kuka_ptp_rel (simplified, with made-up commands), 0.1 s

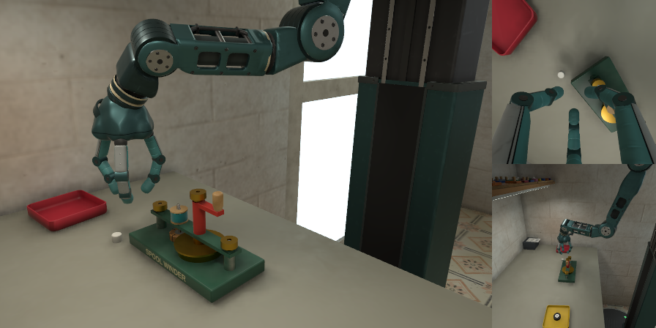R joints 9 11 82 -30 -65 -129, 481 -118 107, 1 0 -100, -59 81 -1, 39, tips 0 -28 152, 24 14 152, -24 14 152. Torso joints 834. Base. Camera 628 484 340, -51 -80 -31, -84 54 0

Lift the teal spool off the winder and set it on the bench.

PTP_REL {A1 -2.09, A2 -3.20, A3 4.77, A4 0.40, A5 -1.16, A6 -0.61}
GRIP(40.3)
